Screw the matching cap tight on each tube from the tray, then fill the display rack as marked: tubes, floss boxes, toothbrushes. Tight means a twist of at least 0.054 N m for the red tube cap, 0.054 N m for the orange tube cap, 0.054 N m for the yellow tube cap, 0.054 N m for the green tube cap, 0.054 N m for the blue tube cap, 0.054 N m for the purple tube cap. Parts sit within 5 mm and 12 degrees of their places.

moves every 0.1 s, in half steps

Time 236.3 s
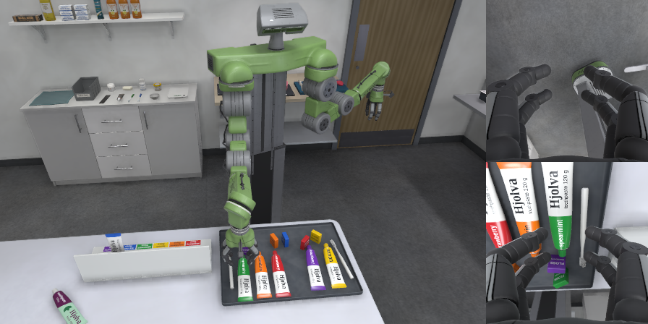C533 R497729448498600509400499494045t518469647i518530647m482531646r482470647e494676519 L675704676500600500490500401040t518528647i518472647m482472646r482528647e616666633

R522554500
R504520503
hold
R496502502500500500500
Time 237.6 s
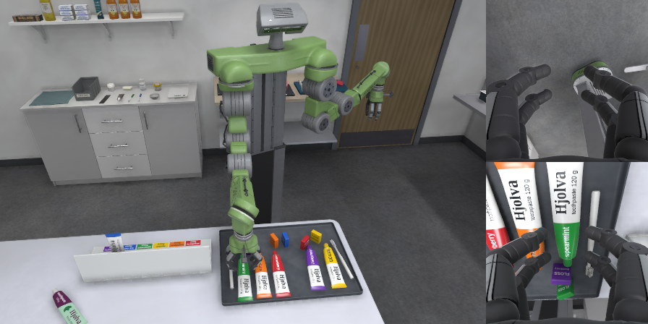C533 R498734448499600508400499494045t518469647i518530647m482531646r482470647e495680520 L675704676500600500490500401040t518528647i518472647m482472646r482528647e616666633

R497522499499500498500
R497544499
R497546499
R497536499
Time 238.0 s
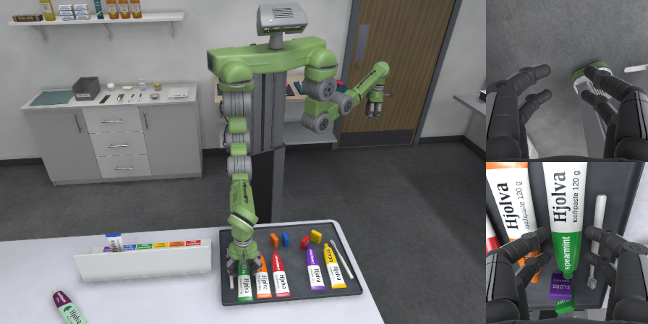C533 R498742448499600508400500494045t518469647i518530647m482531646r482470647e495683520 L675704676500600500490500401040t518528647i518472647m482472646r482528647e616666633

R498524501
R498516501t500503500i500497500m500498500r500503500
R498510501t500505500i500495500m500495500r500505500
Rt500505500i500495500
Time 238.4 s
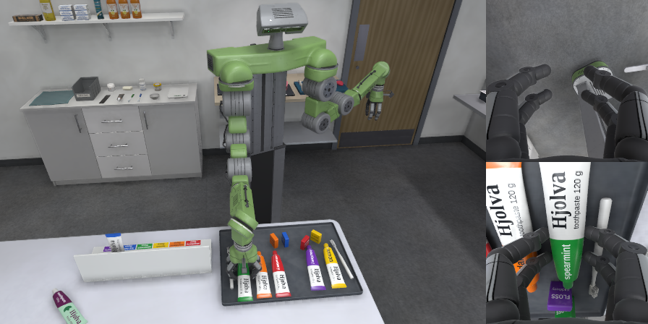C533 R498745448499600508400500494040t518472647i518528647m482528646r482472647e495685520 L675704676500600500490500401040t518528647i518472647m482472646r482528647e616666633

Rt500505500i500495500m500495500r500505500
Rt500501500i500498500m500499500r500501500
Rt500506498i500491497m500494498r500507498
Rt500510497i500484495m500487496r500513496
R496496502t500514495i500479493m500482494r500518494
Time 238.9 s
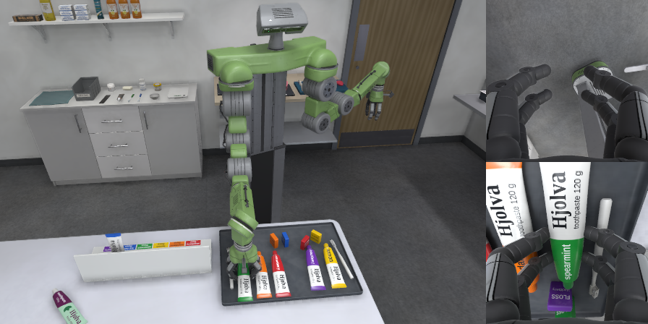C533 R498745448499600508400500494037t518474647i518527647m482525646r482475646e495685520 L675704676500600500490500401040t518528647i518472647m482472646r482528647e616666633

R496478502m500483495
R496454502499502498500i500481494
R491424505492502497500
R480402508483500498500
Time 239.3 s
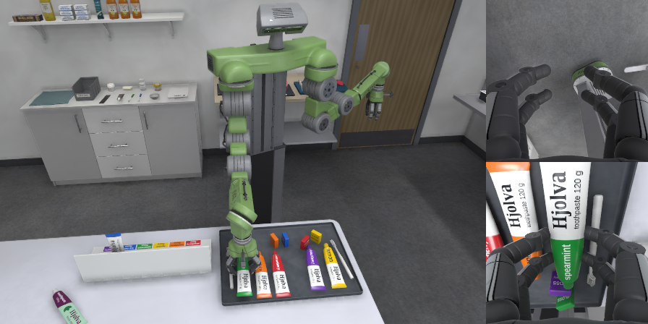C533 R498736448500600505400501495036t518475646i518526646m482525646r482476646e494682522 L675703676500600500490500401040t518528647i518472647m482472646r482528647e616666633

R456392511470500498500
R434392516458500497500
R413402520450500494500
R396418520445500494500
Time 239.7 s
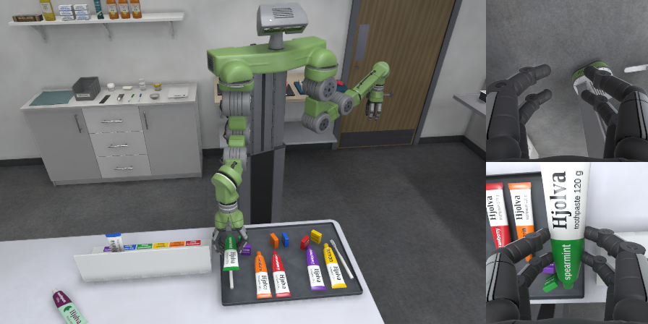C533 R485713450503597476400502494036t518475646i518526646m482525646r482476646e490682536 L675704676500600500490500401040t518528647i518472647m482472646r482528647e616666633

R388440522444500495500
R383458522442500496500
R380474521440500497500
R379488522440498497500
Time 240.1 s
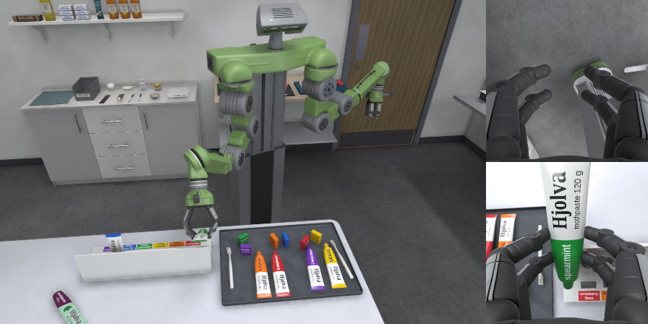C533 R461703454507578437400503493036t518475646i518526646m482525646r482476646e486692553 L675704676500600500490500401040t518528647i518472647m482472646r482528647e616666633

R376500521437498496500
R373512520437500496500
R371524519437502496500
R370534518439502495500
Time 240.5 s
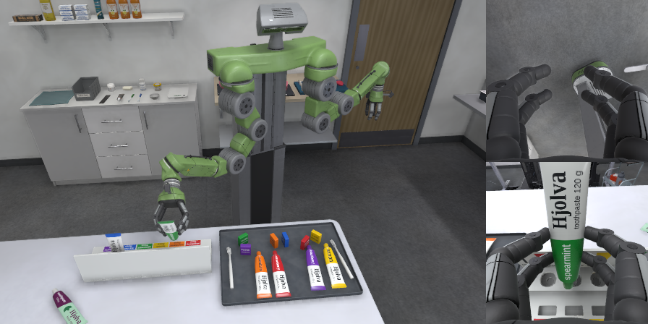C533 R435703458510542410400502490036t518475646i518526646m482525646r482476646e485701560 L675704676500600500490500401040t518528647i518472647m482472646r482528647e616666633

R369546516444502495500
R373554511449502497500
R396558495461504498500
R425556480472504499500e438518471 Le500498500
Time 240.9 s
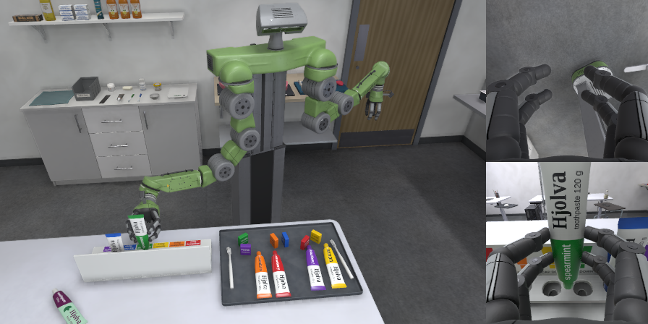C533 R409712459509506401400501491036t518475646i518527646m482525646r482476646e472707556 L674703676500600500490500401040t518528647i518472647m482472646r482528647e616666633

R461536482487502500500
R490514489496500500500
hold
R504500500
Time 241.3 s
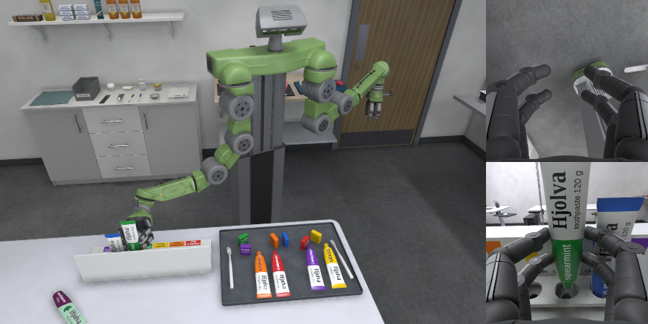C533 R404717457509499400400500491036t518475646i518526646m482525646r482476646e467708554 L674703676500600500490500401040t518528647i518472647m482472646r482528647e616666633

hold
hold
R501502497
R503504496
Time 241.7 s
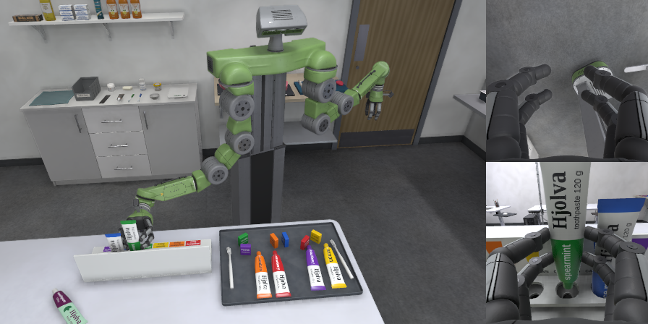C533 R404717457509499400400500491036t518475646i518527646m482525646r482476646e467708554 L674703676500600500490500401040t518528647i518472647m482472646r482528647e616666633

hold
hold
hold
R500516500502496499500
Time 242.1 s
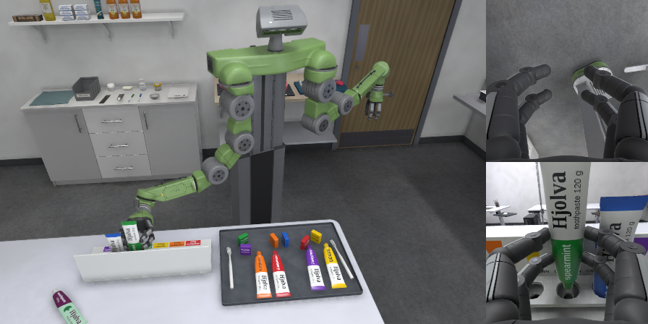C533 R405717457509499400400500491036t518475646i518526646m482525646r482476646e467708554 L674703676500600500490500401040t518528647i518472647m482472646r482528647e616666633

R500534500502492499500
R498542501
R498538501
R500532500
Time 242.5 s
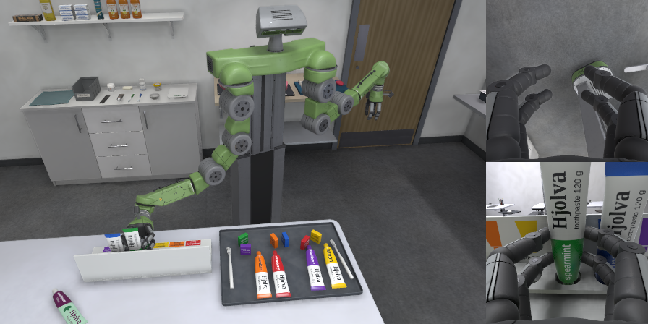C533 R405726457512500401401501488036t518475646i518526646m482525646r482476646e464708552 L674703676500600500490500401040t518528647i518472647m482472646r482528647e616666633

R502522499
R502514499
R500510500
hold
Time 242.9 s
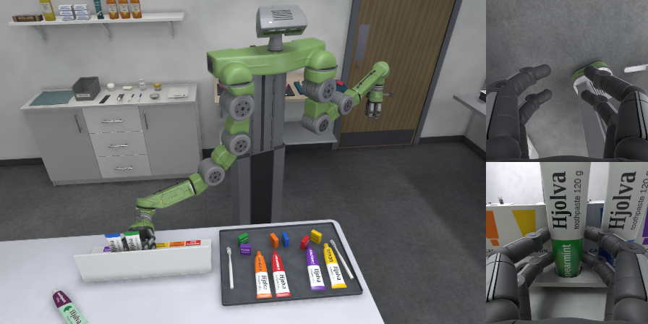C533 R405729457512500401401501488036t518475646i518527646m482525646r482476646e463709552 L674703676500600500490500401040t518528647i518472647m482472646r482528647e616666633

hold
hold
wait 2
R501498502
hold
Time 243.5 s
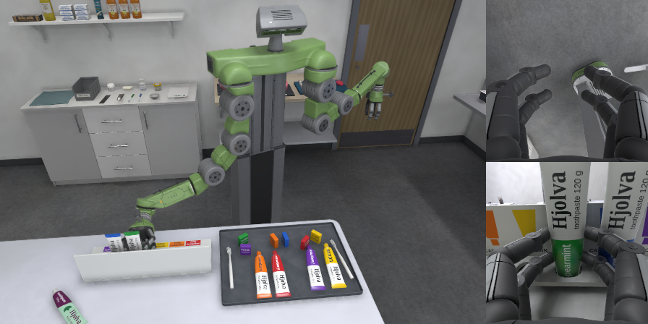C533 R405729457512500401401501488036t518475646i518527646m482525646r482476646e464709552 L674703676500600500490500401040t518528647i518472647m482472646r482528647e616666633

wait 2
Rt500506498i500490497m500492498r500508498
R500500500500498500500t499500500i500499500m500499500r500501500
Rt500499500i500501500m500501500r500499500
Rt500499500i500502500m500502500r500499500
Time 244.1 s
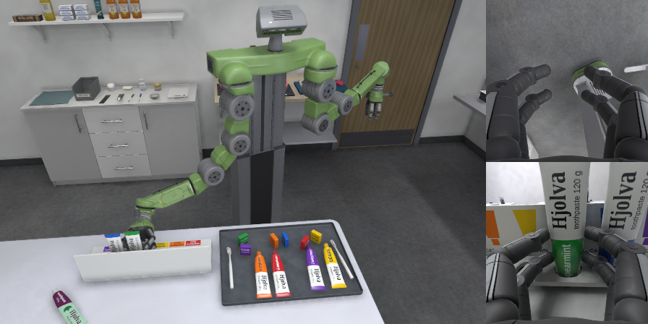C533 R405729457513500401401500487039t518473646i518528647m482526646r482475646e463708552 L674703676500600500490500401040t518528647i518472647m482472646r482528647e616666633

Rt500498500i500502500m500502500r500498500
Rt500498500i500502500m500502500r500498500
R500498500t500498500i500502500m500502500r500498500
Ri500501500r500497500
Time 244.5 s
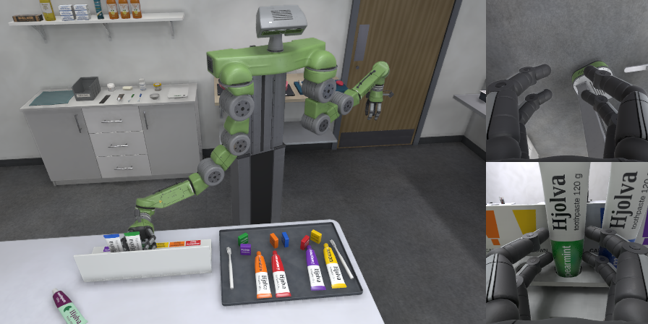C533 R405729457513500401401500487043t518471646i518530647m482528646r482473646e463708552 L674703676500600500490500401040t518528647i518472647m482472646r482528647e616666633

R499500503m500502500r500497500
R496500522t501499500
R494498550r500498500
R511474557509498500500m500501500
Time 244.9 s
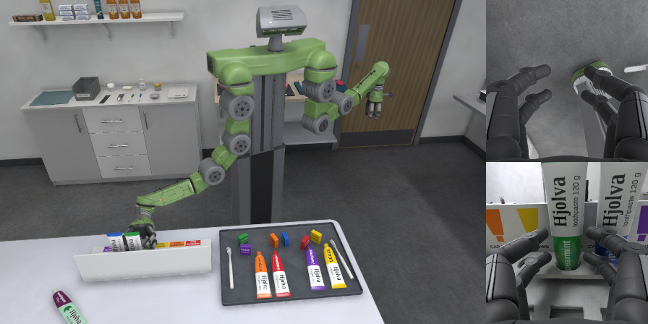C533 R404728462513500401401500487045t518470646i518531647m482530646r482470646e464709554 L674703676500600500490500401040t518528647i518472647m482472646r482528647e616666633

R537446546521498501500
R567422522531498504500
R593414497539498505500
R609420480545496504500
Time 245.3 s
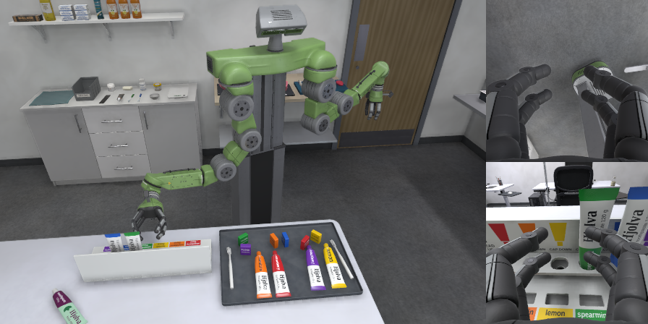C533 R417715468513521403401501487045t519469646i518531647m482530646r482469646e478708560 L674703676500600500490500401040t518528647i518472647m482472646r482528647e616666633

R616432472548494502500
R620446470553494502500
R622460471555494503500
R627474471558494504500e501462472 L497498499
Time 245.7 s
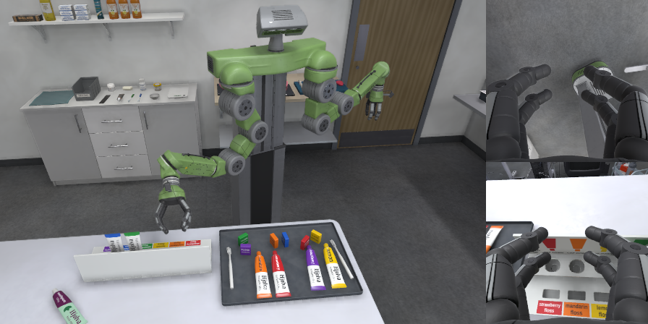C533 R443704462515556419401505485045t519469646i518531647m482530646r482469646e485701560 L675704676500600500490500401040t518528647i518472647m482472646r482528647e616666633

R629484472558494504500e497460454
R629496472559496506500
R629508472559496506500
R630518474557496507500
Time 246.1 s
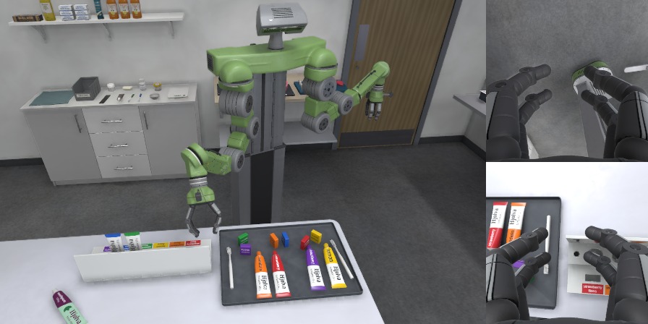C533 R470704457514586450401507485045t519469646i518531647m482530646r482469646e486691549 L675704676500600500490500401040t518528647i518472647m482472646r482528647e616665633

R629526476554498508500
R629534479551500507500
R625538481547500508500e540452421 Le500502500
R622544484542502508500
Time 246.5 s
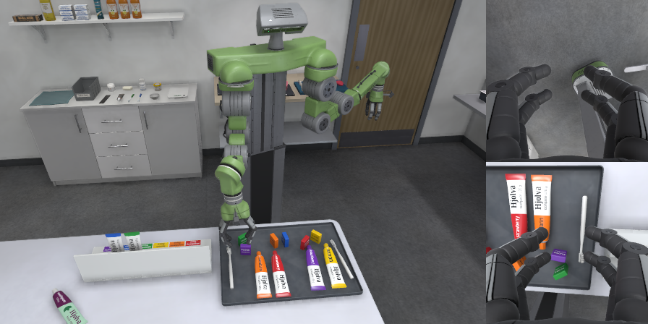C533 R498711453508599486401506487045t519469646i518531647m482530646r482469646e493679533 L675703676500600500490500401040t518528647i518472647m482472646r482528647e616665633

R621550485538504508500
R620554488528504506500
R619554491516504505500
R621556494508506503500
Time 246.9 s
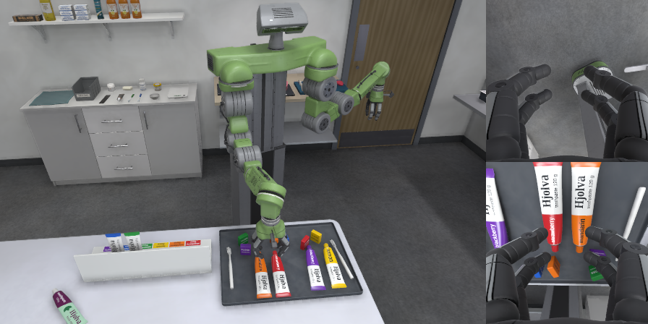C533 R524722451501600508400502490045t519469646i518531647m482530646r482469646e504672520 L675704676500600500490500401040t518528647i518472647m482472646r482528647e616666633

R619554495501506502500
R619550495
R621546494497502499500
R614532493
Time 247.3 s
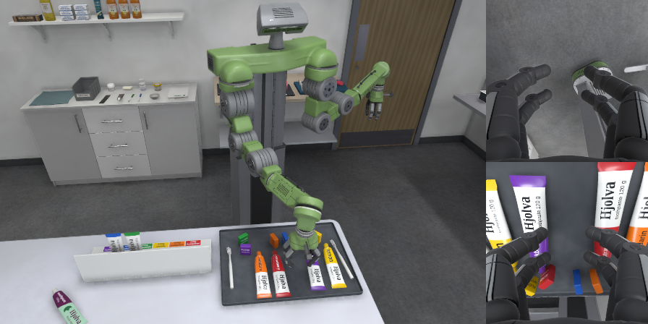C533 R551732450499600509400499493045t519469646i518531647m482530646r482469646e518672513 L675704676500600500490500401040t518528647i518472647m482472646r482528647e616666633

R600514494e557484475
R563502495496502497500e535490484
R521500498e512500496
Re500502500
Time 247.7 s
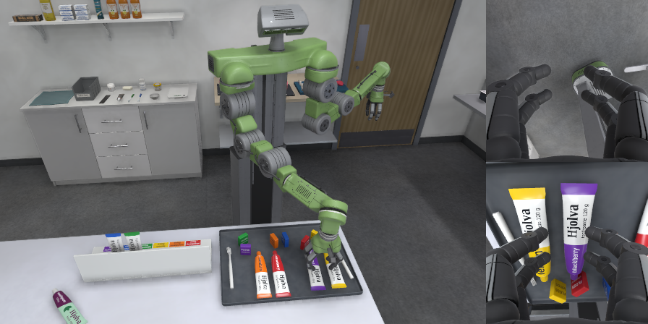C533 R566734449499600508400499494045t519469646i518531647m482530646r482469646e526669510 L675704676500600500490500401040t518528647i518472647m482472646r482528647e616666633

hold
hold
hold
R497502499
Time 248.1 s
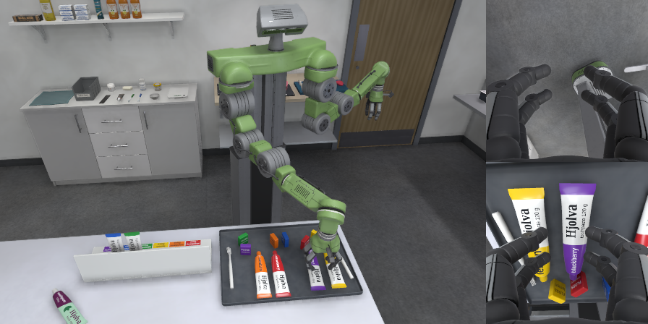C533 R565734449499600508400500494045t519469646i518531647m482530646r482469646e526669510 L675703676500600500490500401040t518528647i518472647m482472646r482528647e616666633

hold
R496500500
hold
hold
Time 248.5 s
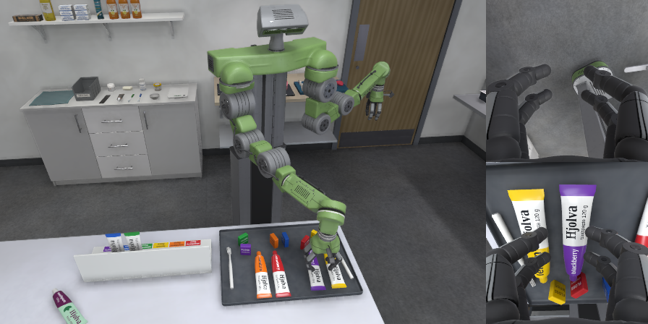C533 R565735448499600508400500494045t519469646i518531647m482530646r482469646e526669510 L675704676500600500490500401040t518528647i518472647m482472646r482528647e616666633

hold
B499502500
B496512500
B491525501
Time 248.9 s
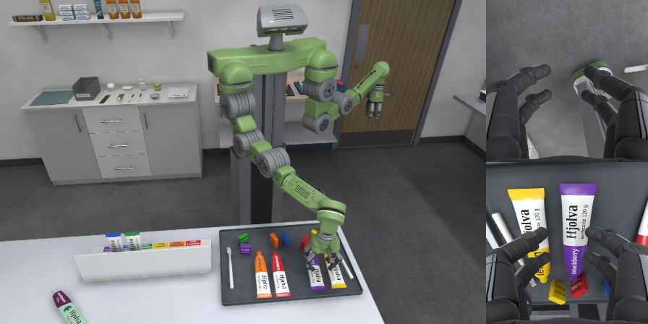C533 R566735449500600508400500494045t519469646i518531647m482530646r482469646e527669511 L675703677500600500490500401040t518528647i518472647m482472646r482528647e617666634

B488534501
B488534501
B490527501
B495513500
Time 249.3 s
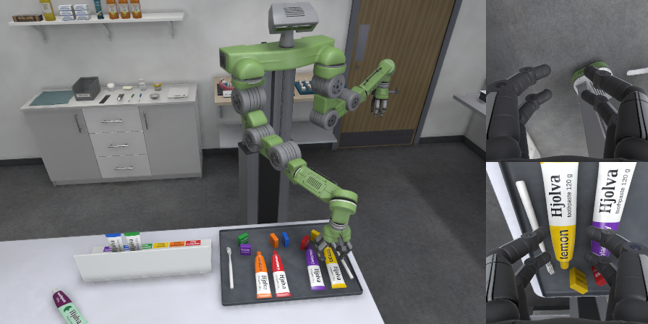C533 R578734461499600507400499493045t519469646i518531647m482530646r482469646e538669521 L687705689499600499490499400040t518528647i518472647m482472646r482528647e628666645

hold
hold
hold
hold
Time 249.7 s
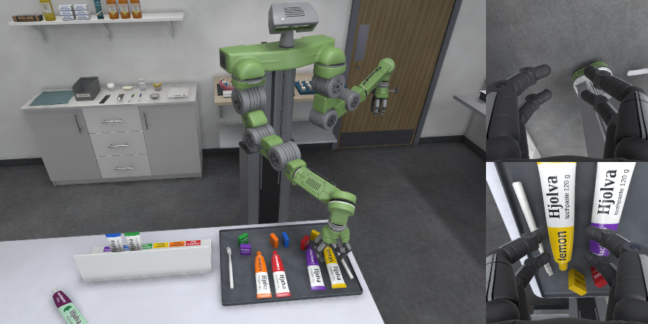C533 R575735459500600509400501494045t519469646i518531647m482530646r482469646e537670521 L685702686501600500490500400040t518528647i518472647m482472646r482528647e627666644

hold
hold
hold
hold
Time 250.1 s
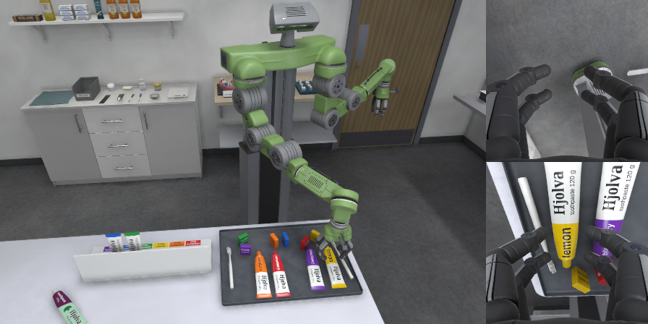C533 R578734461499600508400500493045t519469646i518531647m482530646r482469646e538669522 L687704689500600499490499400040t518528647i518472647m482472646r482528647e628666645

hold
R495522494
R500540496
R501542502
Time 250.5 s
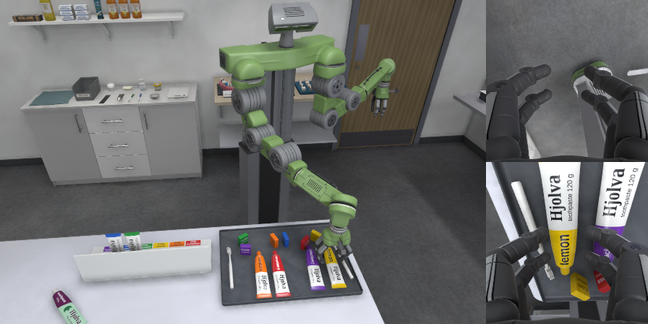C533 R577739459499600508400500494045t519469646i518531647m482530646r482469646e538671521 L686703687500600500490500401040t518528647i518472647m482472646r482528647e628666645

R502532504
R499522503
R496514502t500502500i500497500m500498500r500502500
R496508500t500505500i500495500m500496500r500504500 L496498500
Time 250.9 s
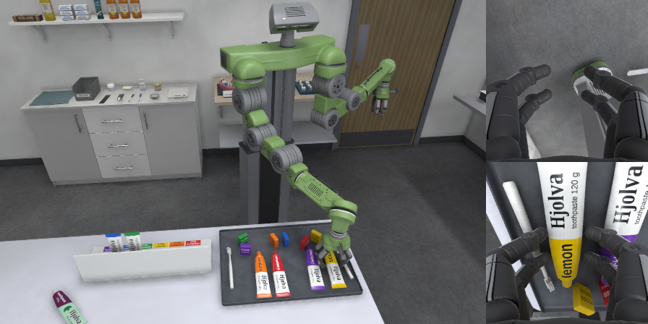C533 R578745460499600508400500494044t519470646i518530647m482530646r482469646e539673521 L687704688500600500490500400040t518528647i518472647m482472646r482528647e628666645

R496504500i500495500
R497500499t500505500i500495500m500496500r500504500
Rt500499500i500501500m500496500r500504500
Rt500502499i500496499m500498500
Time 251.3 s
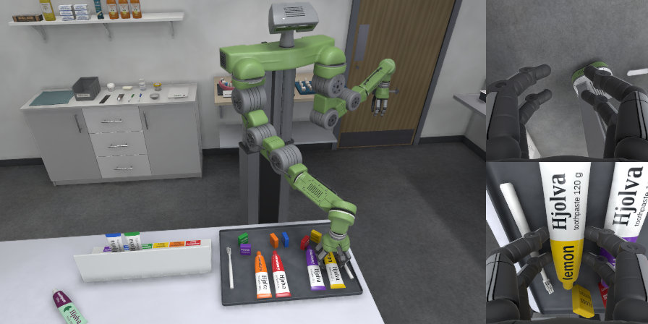C533 R577745460499600508400500494039t519473647i518528647m482526646r482474646e539673521 L687704688500600500490500400040t518528647i518472647m482472646r482528647e628666645

R496500502502500499500t500508498i500488497m500491498r500509498
R496500502t500513496i500481494m500485495r500515495
Rt500514496i500480494m500483494r500517494
R498496501m500484495
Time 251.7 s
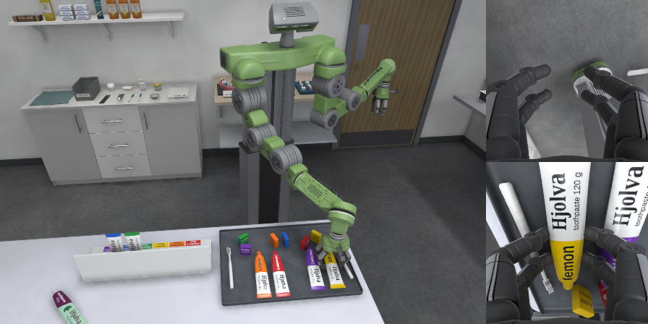C533 R577745460500600509400500494036t519474646i518526646m482524646r482476646e539673520 L687704688500600500490500400040t518528647i518472647m482472646r482528647e628666645

R498478501r500516495
R494456501
R470436499
R443426498
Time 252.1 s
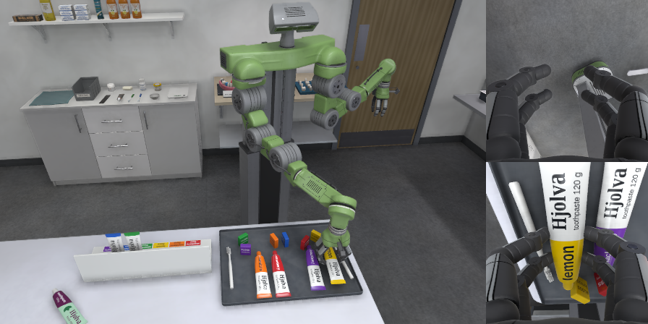C533 R575737459500600508400500494036t519474646i518526646m482524646r482476646e537670521 L687704688500600500490500400040t518528647i518472647m482472646r482528647e628666645

R412430496e455492512
R388442497
R375454497
R373462498
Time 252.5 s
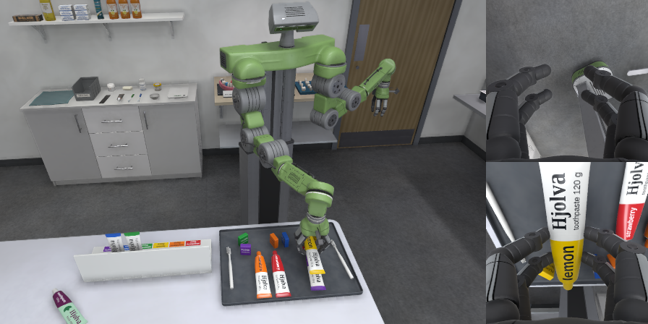C533 R554724459500600508400501494036t519474646i518526646m482524646r482476646e525669525 L686704688500600500490500400040t518528647i518472647m482472646r482528647e628666645

R372468500501498502500
R371472503500498500500
R369474504493498499500
R368478505484498499500
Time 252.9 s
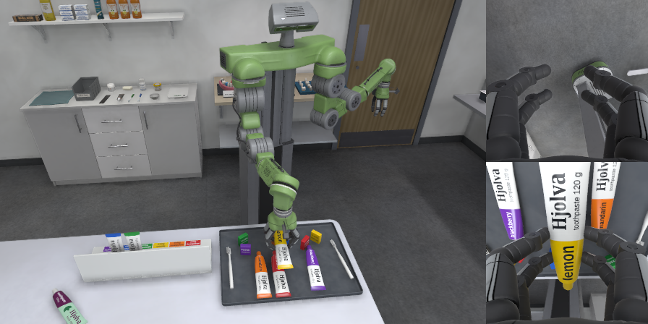C533 R527718459501600505400501493036t519474646i518526646m482524646r482476646e513669530 L687704688500600500490500400040t518528647i518472647m482472646r482528647e628666645

R367482508470498499500
R367484512458500497500
R370488513449500497500
R374490513445500497500
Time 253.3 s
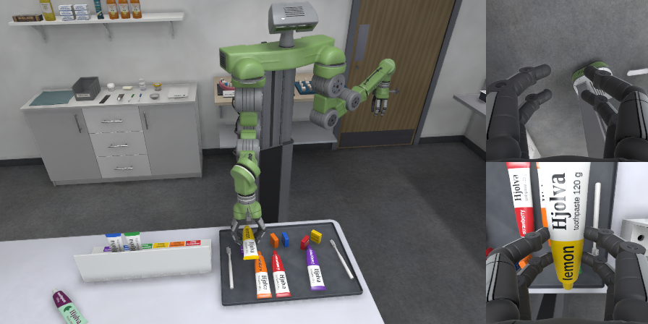C533 R499715460504597477400502492036t519474646i518526646m482524646r482476646e502680547 L686704688500600500490500400040t518528647i518472647m482472646r482528647e628666645

R380492512440500497500
R385494512439500495500
R387498511440500497500
R387500508440500497500
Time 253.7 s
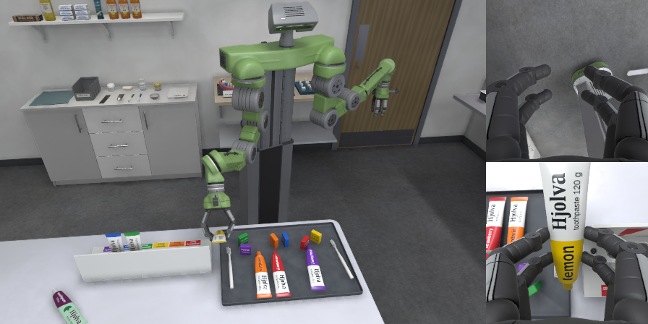C533 R475713461507578437400501491036t519474646i518526646m482524646r482476646e499693566 L686704688500600500490500400040t518528647i518472647m482472646r482528647e628666645

R389502507439500495500
R386502507439500495500
R381506505439502495500
R376508503439502495500
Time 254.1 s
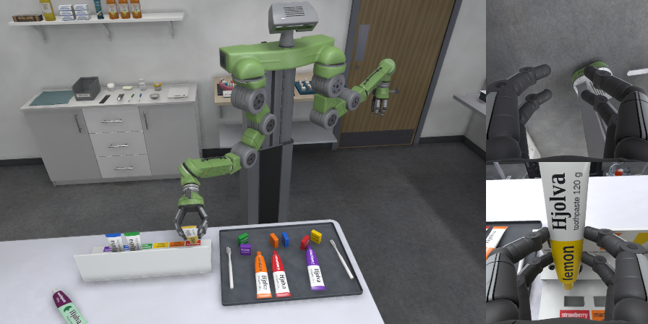C533 R451712462509543410400501490036t519474646i518526646m482524646r482476646e498702572 L687704688500600500490500400040t518528647i518472647m482472646r482528647e628666645

R373512502442502496500
R373514498447502498500
R396518481461502498500
R425520469472502499500
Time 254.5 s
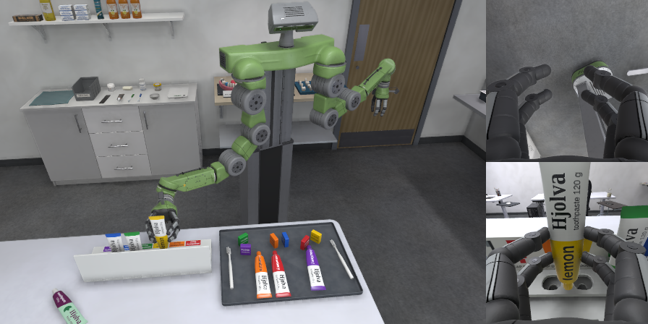C533 R425714461509506401400500491036t519474646i518526646m482524646r482476646e484706565 L686704688500600500490500400040t518528647i518472647m482472646r482528647e628666645

R463514476
R493506490496500500500
hold
hold
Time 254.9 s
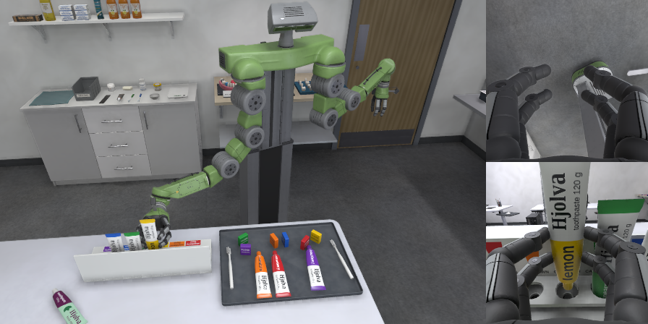C533 R420716458509500400400500491036t519474646i518526646m482524646r482476646e479706562 L686703688500600500490500400040t518528647i518472647m482472646r482528647e628666645

hold
hold
R501500497
R504500498
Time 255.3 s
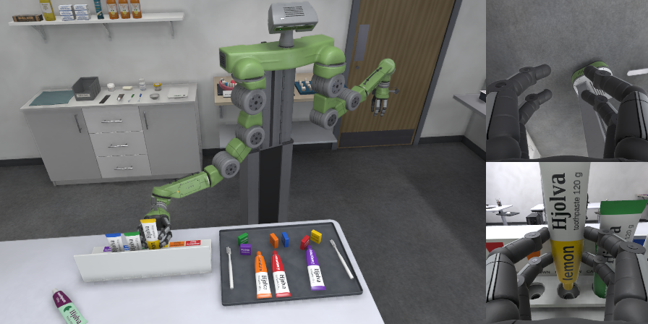C533 R420716458509500400400500491036t519474646i518526646m482524646r482476646e479706562 L686704688500600500490500400040t518528647i518472647m482472646r482528647e628666645

hold
hold
hold
hold
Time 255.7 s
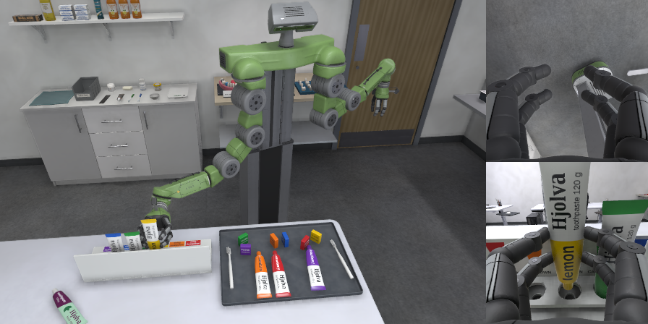C533 R421716458509500400400500491036t519474646i518526646m482524646r482476646e479706562 L686704688500600500490500400040t518528647i518472647m482472646r482528647e628666645

R497518499
R497538499
R497546499e491514496 Le500498500
R497540499
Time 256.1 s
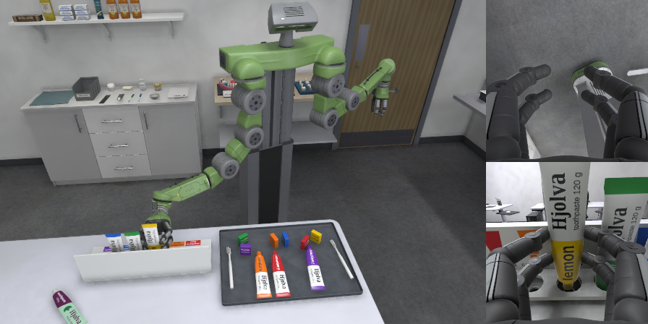C533 R420722458509500400400500491036t519474646i518526646m482524646r482476646e478707561 L686704688500600500490500400040t518528647i518472647m482472646r482528647e628666645

R500532500
R500520500
R501516502
R501510502
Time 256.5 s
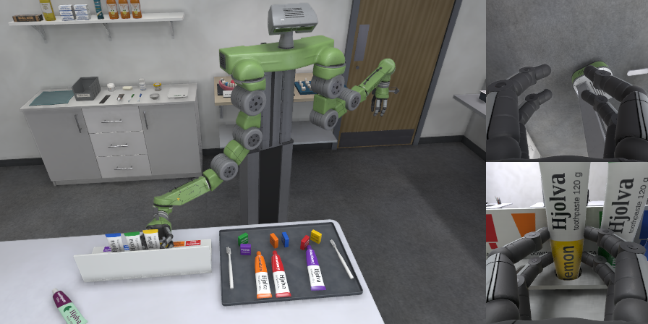C533 R420728458509500400400500491036t519474646i518526646m482524646r482476646e477708561 L686703688500600500490500400040t518528647i518472647m482472646r482528647e628666645

R500504500
hold
hold
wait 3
R499498503
